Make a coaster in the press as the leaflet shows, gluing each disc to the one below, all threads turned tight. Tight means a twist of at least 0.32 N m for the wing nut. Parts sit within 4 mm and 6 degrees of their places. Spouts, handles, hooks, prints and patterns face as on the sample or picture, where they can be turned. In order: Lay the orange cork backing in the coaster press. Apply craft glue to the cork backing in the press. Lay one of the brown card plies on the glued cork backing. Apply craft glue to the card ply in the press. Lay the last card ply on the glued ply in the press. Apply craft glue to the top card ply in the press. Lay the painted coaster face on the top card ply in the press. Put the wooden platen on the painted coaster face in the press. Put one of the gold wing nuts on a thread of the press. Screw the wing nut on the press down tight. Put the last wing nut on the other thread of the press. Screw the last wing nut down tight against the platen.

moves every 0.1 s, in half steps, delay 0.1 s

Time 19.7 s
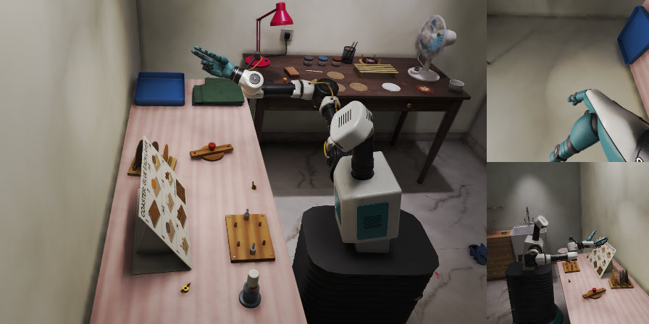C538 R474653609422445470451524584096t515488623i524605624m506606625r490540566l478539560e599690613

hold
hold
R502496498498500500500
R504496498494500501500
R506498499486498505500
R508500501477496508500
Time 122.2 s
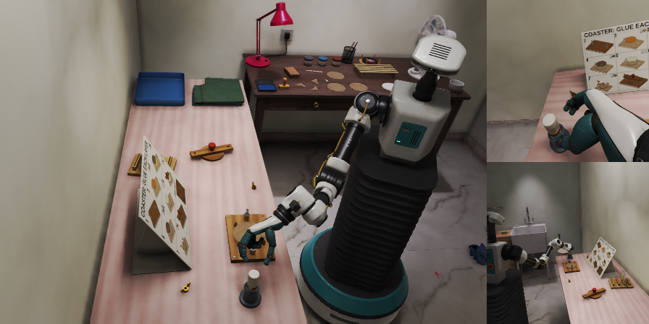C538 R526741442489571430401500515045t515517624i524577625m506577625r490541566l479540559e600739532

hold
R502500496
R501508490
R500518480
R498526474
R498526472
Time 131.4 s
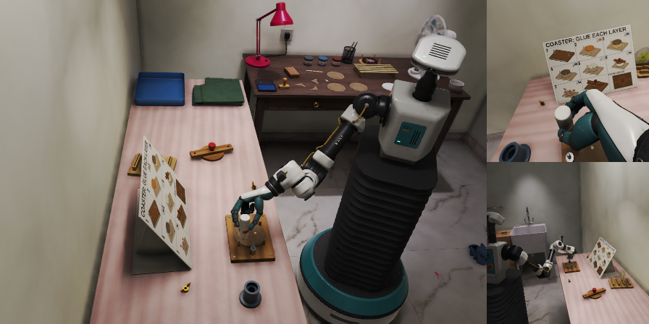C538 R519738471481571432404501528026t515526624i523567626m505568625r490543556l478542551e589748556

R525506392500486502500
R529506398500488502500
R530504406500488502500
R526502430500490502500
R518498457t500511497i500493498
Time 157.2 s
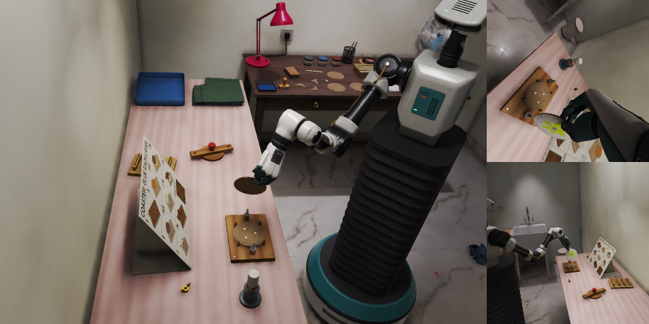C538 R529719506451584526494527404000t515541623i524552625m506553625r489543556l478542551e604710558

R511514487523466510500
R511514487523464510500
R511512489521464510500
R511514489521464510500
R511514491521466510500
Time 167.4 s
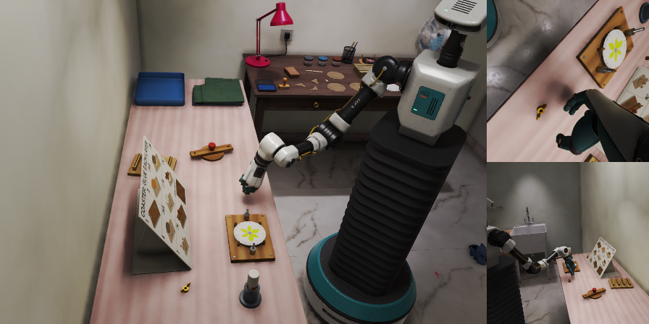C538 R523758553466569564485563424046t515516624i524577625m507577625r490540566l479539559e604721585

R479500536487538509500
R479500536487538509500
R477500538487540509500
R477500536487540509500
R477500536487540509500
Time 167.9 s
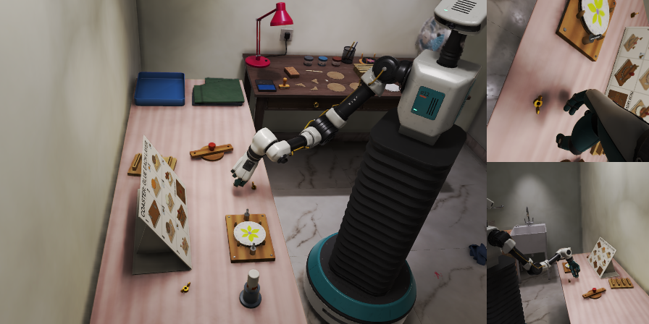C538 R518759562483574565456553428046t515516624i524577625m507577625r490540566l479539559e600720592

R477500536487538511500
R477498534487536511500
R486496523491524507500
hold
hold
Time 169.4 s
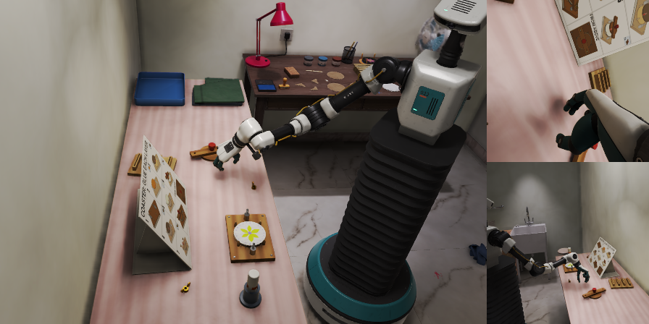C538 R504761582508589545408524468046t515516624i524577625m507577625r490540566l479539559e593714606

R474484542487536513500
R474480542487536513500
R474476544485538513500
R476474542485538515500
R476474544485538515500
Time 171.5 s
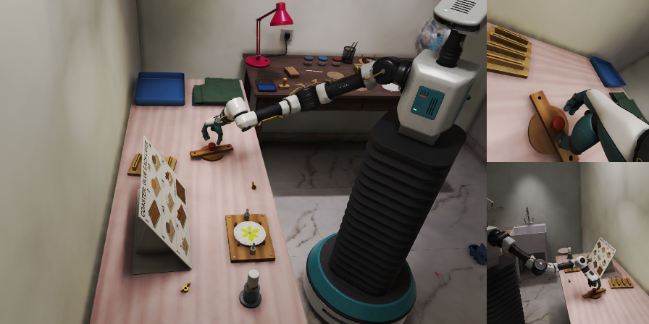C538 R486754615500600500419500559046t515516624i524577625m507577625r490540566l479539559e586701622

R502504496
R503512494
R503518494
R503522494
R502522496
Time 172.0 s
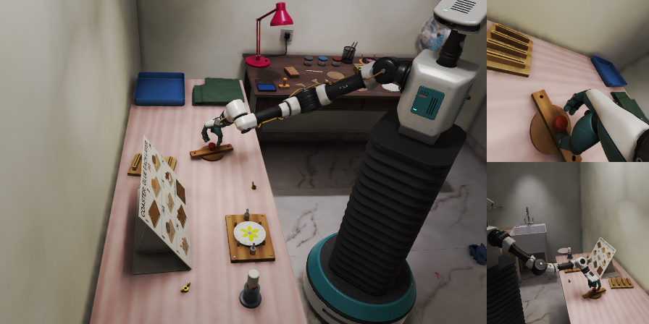C538 R486757614500600500419500559046t515516624i524577625m507577625r490540566l479539559e586703619

R502520498
R504518498t500505500i500496500m500495500
R504514500
R504506500i500496500m500495500
R502500500t500503500i500496500m500495500
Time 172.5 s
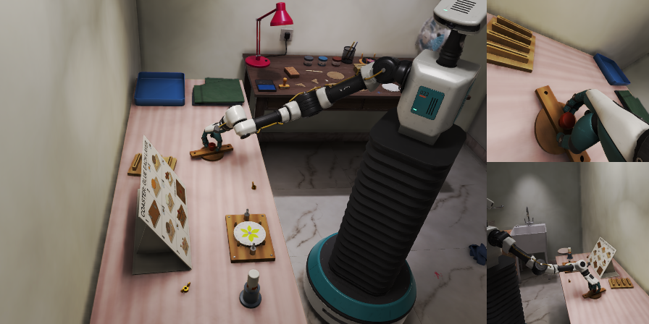C538 R486763614500600500419500559039t515520624i523574625m507574625r490540566l479539559e586704615

Rt500503500i500496500m500495500
Rm500495500
Rt500503500i500496500m500495500
Rt500503500m500495500
Rt500503500i500496500m500495500
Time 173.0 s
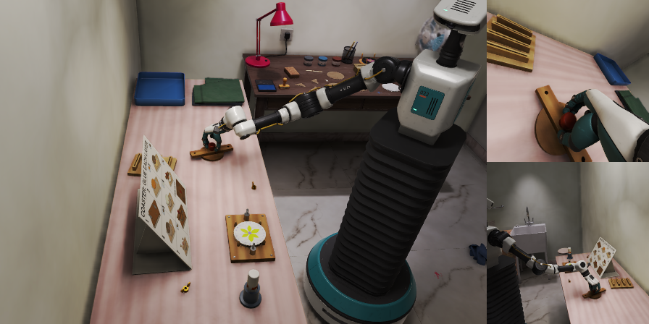C538 R486763614500600500419500559029t515524624i523569625m507567625r490540566l479539559e586705615

Rt500503500i500496500m500495500
Rt500503500m500495500
Rt500503500i500496500m499500500
Rt500499500i500496500
hold
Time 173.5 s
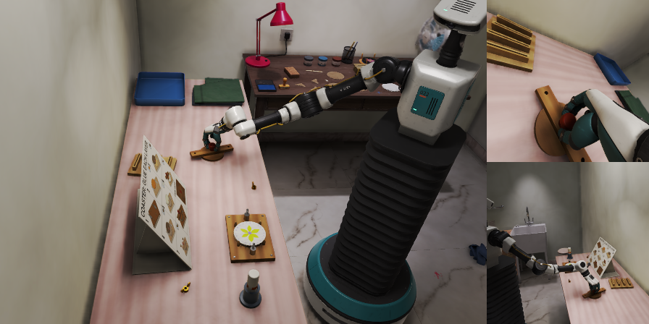C538 R486763614500600500419500559021t515526624i524563625m506562626r490540566l479539559e586705615

R504494500t500505499i500499500m500496499
R504488500t501513497i499497499m500493498r500500497l500501498
R504480500l501500497
R504468500t501509498i499496498r500500497
R503462492500496500500t500509498i499494498m500494497r500500497l501501498
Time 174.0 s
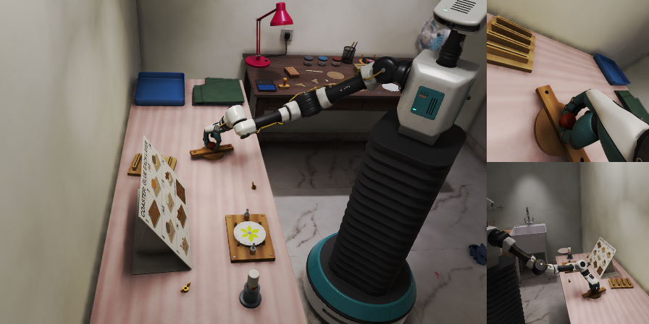C538 R486762614500600500419500559018t515529624i523563625m506561625r490540564l479539557e586704616

R504458476500492500500t500511498i499493498m500493497r500500497l501500498
R506462448500486500500t501513497i499493498m500492497l500500498
R509466420500480498500t501516495i499492497m500491496r500500497l500500498
R511472397500474496500t501517495i499491497l500500498
R512472383500470498500r500501497l500501498
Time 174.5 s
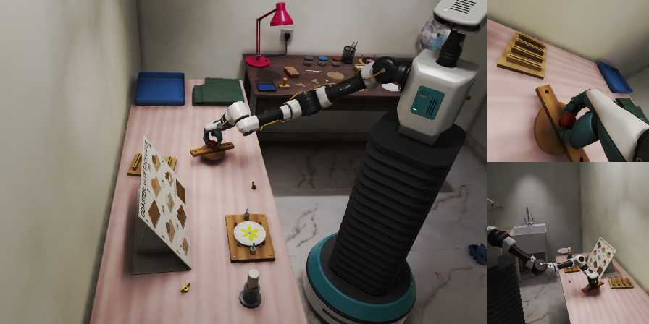C538 R487754603501600500414501550017t515529624i523562625m506560625r490540560l479540554e587704617

R516472379500468498500l500501498
R518472381500468498500r500501498
R520472385498470500500
R522470383498470500500r500501499l500501499
R526470384498468500500
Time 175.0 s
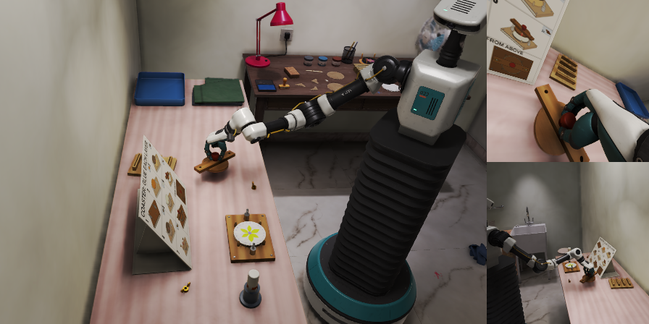C538 R491749574502600501404502526016t515529624i524562625m506560625r490541557l478541552e588708603

R528468384498468500500
R530470386498468502500r499501499
R530470384498468502500
R534470386498468502500
R536470387498468502500
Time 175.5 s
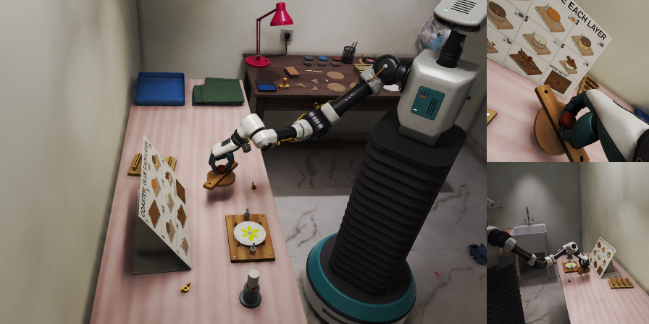C538 R498743546502600501400502499016t515529624i524562625m506560625r490542556l478542551e590711588

R538472389498468502500
R540474389498468502500
R544476389498468502500
R548480388498466504500
R551488392498466504500
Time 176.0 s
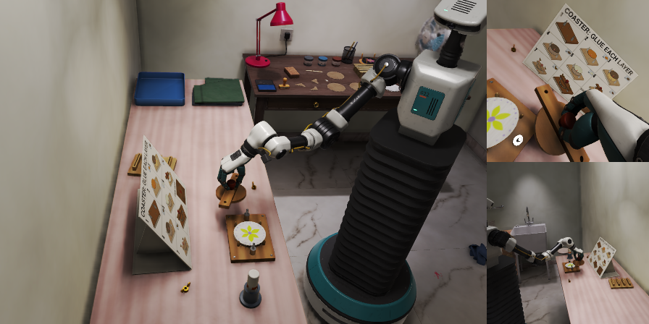C538 R508738518501600500404501472016t515529624i524562625m506560625r490542556l478542551e595710571

R555498396498464502500
R558512405500466502500
R559526417500468500500
R554532436500472500500
R540526459500480500500
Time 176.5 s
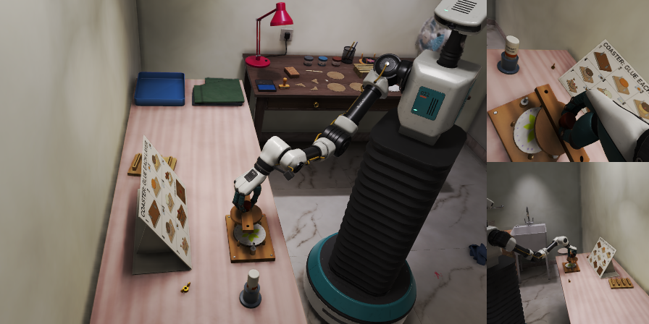C538 R522741495500600500416500446016t515529624i524562625m506560625r490542556l478542551e603709558

R524514480500490500500
R511504493
hold
hold
hold
R504498500502500502500
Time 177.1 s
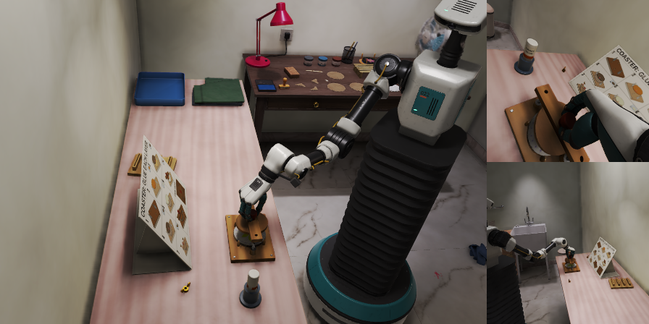C538 R525745491500600500419500441016t515529624i524562625m506560625r490542556l478542551e606710556

R504504500504500502500
R504512500506502503500
R502516502508502503500
R504516502506502503500
R504512500
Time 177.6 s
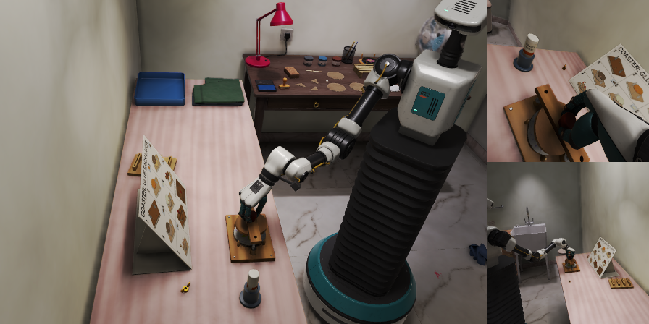C538 R525747492499600504419501441016t515529624i524562625m506560625r490542556l478542551e607710555

R504510500i498492498m499490496
R502508500
R502506500
R502502500
hold
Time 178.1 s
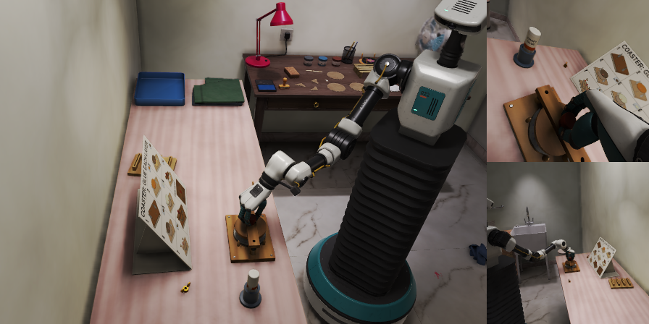C538 R525751492498600505419501442016t515529624i523562625m505559625r490542556l478542551e607710555

hold
R502494502
R500490502
R500490500
R502490498
R506492499
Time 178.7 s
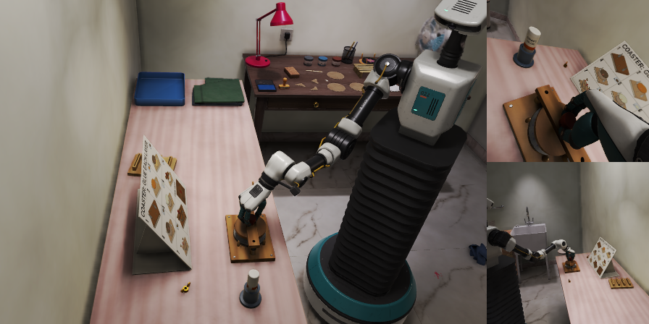C538 R525751492498600505419501442016t515529624i523562625m505559625r490542556l478542551e607710554

hold
R506496501
R506496503
hold
R502494504
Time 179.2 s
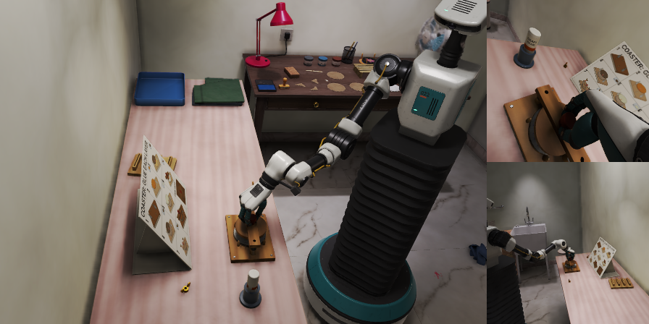C538 R526751492498600505419501442016t515529624i523562625m505559625r490542556l478542551e607710555

hold
R498494502
hold
R500494500
R504500500
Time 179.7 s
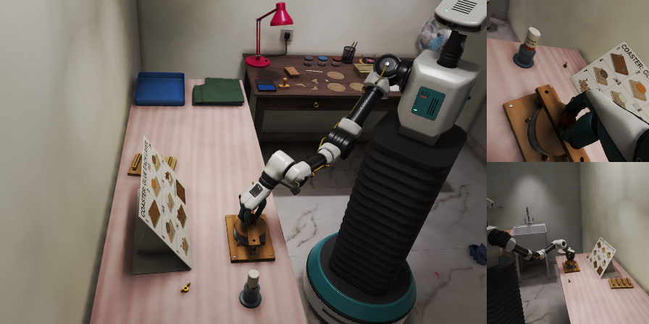C538 R525751492498600505419501442016t516529624i523562625m505559625r490542556l478542551e607710555

R504502500
R506502501
Rt499516495i499492497
hold
R504496500
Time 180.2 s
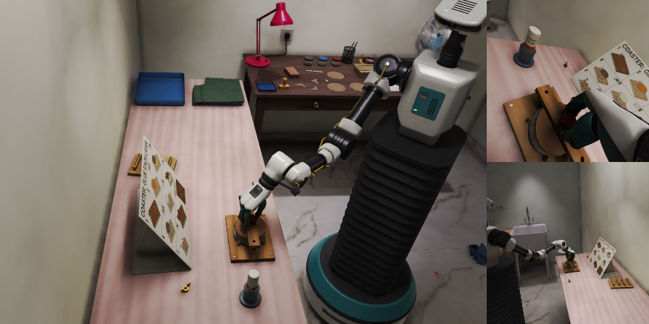C538 R525752492498600505419501442016t515529624i523562625m505559625r490542556l478542551e607710555

hold
hold
R504498500
R504504500
R504510500
R504512500
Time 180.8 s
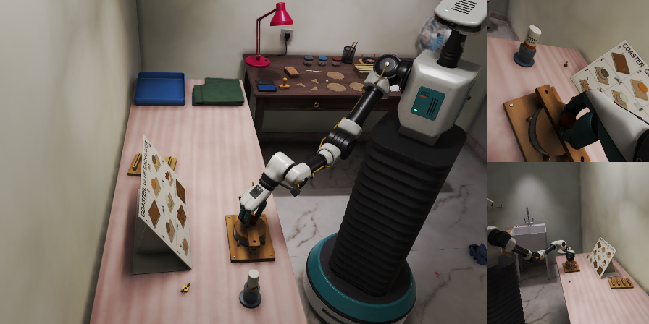C538 R525752492498600505419501442016t515530624i524562625m505559625r490542556l478542551e607710555

R502514500
R502512500
R504508500
R504502500t500508498i499496499m500495498
Rt500501500i500499500m500499500
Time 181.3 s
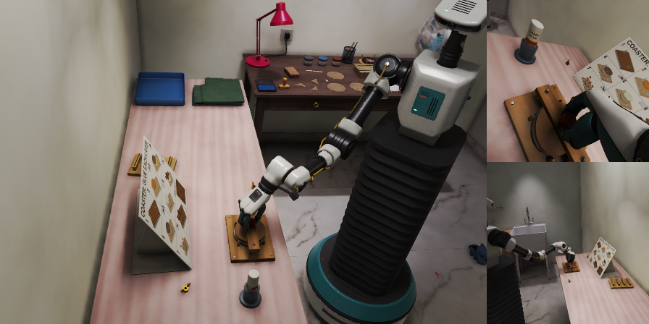C538 R525756492498600505419501442016t515530624i524562625m505559625r490542556l478542551e608710555

Rt500498500i500502500m500502500
Rt500496500i500504500m500504500
Rt500490500i500511500m500515500r500499502l500499501
Rt500486500i500516500m501519499r501497503l500500503
Rt500492500i500511500m501514499r500498506l500499503
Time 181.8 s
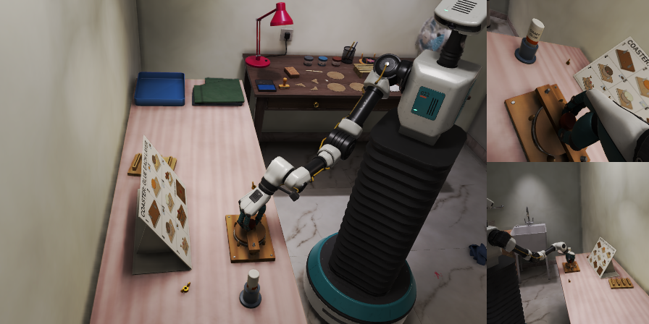C538 R525757492498600505419501442026t515525624i524567625m505565625r490542556l478542551e608711555

Ri500505500m501505500r500499504l501498506
Rr500500503
Ri500499500r500500502l500500503
Rm500499500r500500502l500500502
Rr500500502
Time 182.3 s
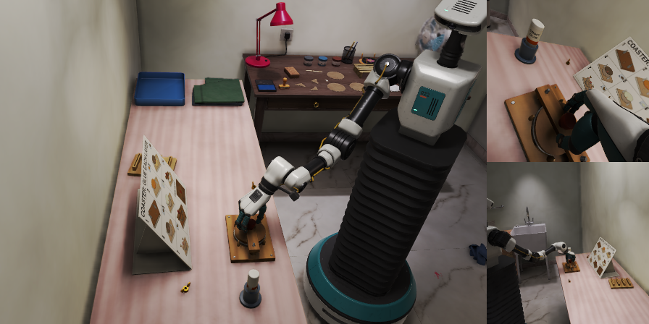C538 R525757492498600505419501442046t515517624i524577625m506578625r490540563l478540558e608710555

Rr500500502
Rr500500502l501500501
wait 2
R502494500
R502490500
R502480500
R504470500
R504464498
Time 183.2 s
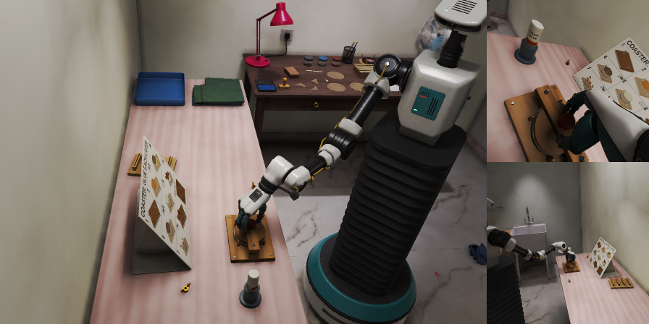C538 R525755492498600505419501442045t515517624i524577625m506577625r490540566l479539560e608710555

R504462498
R502468498
R502476498
R504486500
hold
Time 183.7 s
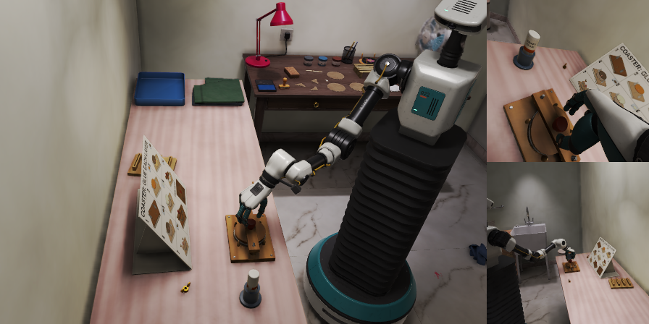C538 R525748491498600505419501442045t515517624i524577625m506577625r490540566l479539560e607710554

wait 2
R502496500
Rt500497501i499505501m500494498
Rt500487502i496515502m499482487
Rt500478501i495521501m499470468
Rt500476498i494521498m500474459
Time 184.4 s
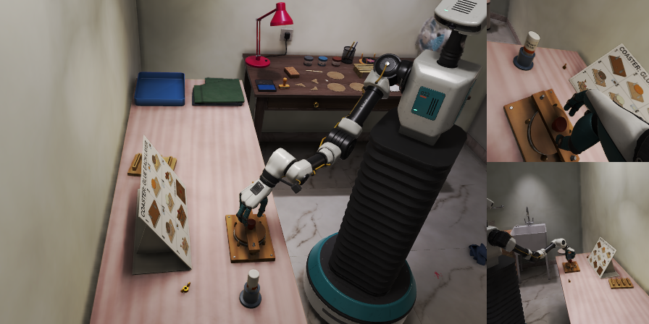C538 R526748491498600505419501442049t515513625i523583626m506570622r490540566l479539560e607709554

Rt501483497i495515497m501485467
Rm501495482
Ri498504499m501498493
Rm500500494
Rm500500496
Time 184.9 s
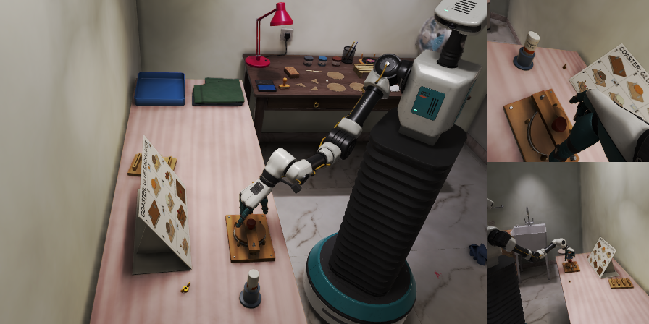C538 R525748491498600505419501442071t515488623i516606624m506543578r490540566l479539560e607709554

R502496502t499506502i499494502
R499492510496504502500t500511501i500488501
R494486524490508503500i500488501
R486482549482514502500t500512500i500489500
R482480573476518504500t500511500i500490500
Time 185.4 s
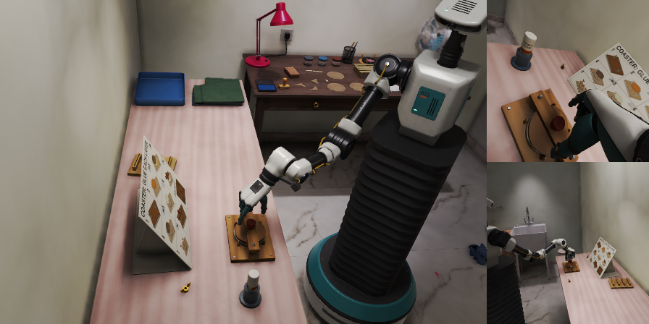C538 R525747493497600502417499444056t516498625i515593626m506543574r490540566l479539560e607711556

R486486597470522503500t500512500i500489500
R494494612468522501500t500513500i500489500
R504504621468522499500t500511500i500489500
R512510621470522497500t500510500i500488500
R520516622474520496500t500509500i500487500
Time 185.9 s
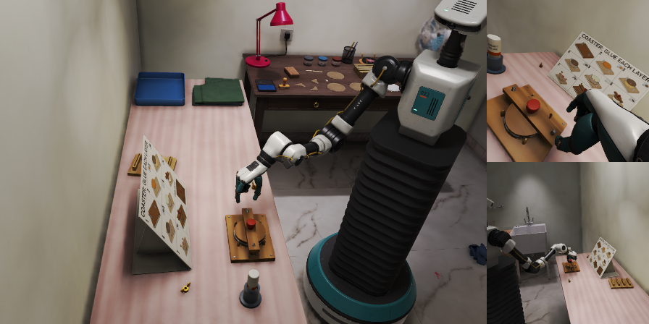C538 R521745515494598479409486460031t515514625i515578626m506543574r490540566l479539560e606723584

R522520620477518492500t500509500i500494500
R524524620479516490500t500506500i500497500
R526526619481514486500t500504499i500493498m500500499l500500499
R526532617485514485500t500504500i500497500m500501500l500499500
R527536611487512483500t500506499i501493499m500500499
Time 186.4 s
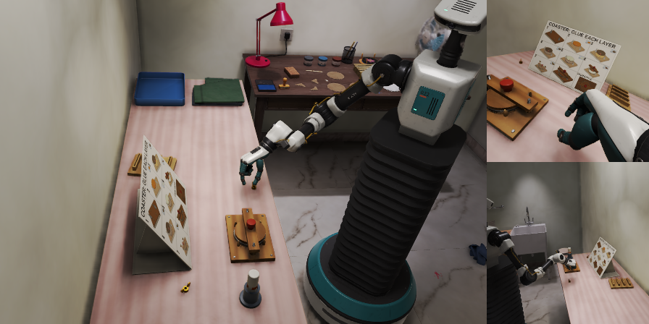C538 R525750543496592461404486477014t515525624i515567626m506543574r490540566l479539559e606718627

R523544604490512481500t501512497i502489497m500500497r500501498l500500498
R520542590492510481500t499500500i499501500m500500501r500500501l500501500
R512536565495508486500t499497501r500500501
R509522539497504492500m500500502l500500501
R505510516
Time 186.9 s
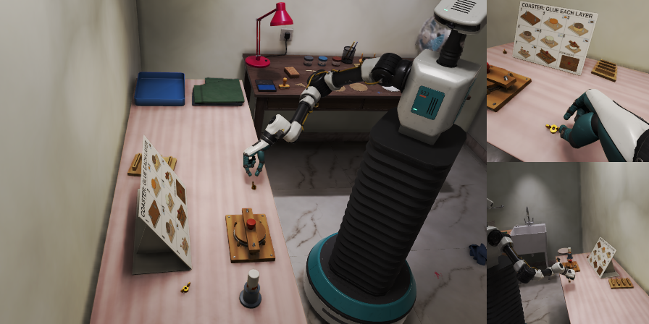C538 R530760566505589454401498487007t515531624i516562625m506544574r490540566l479540559e603696652

R501502506500500498500
Ri500501500
hold
R502496498
hold
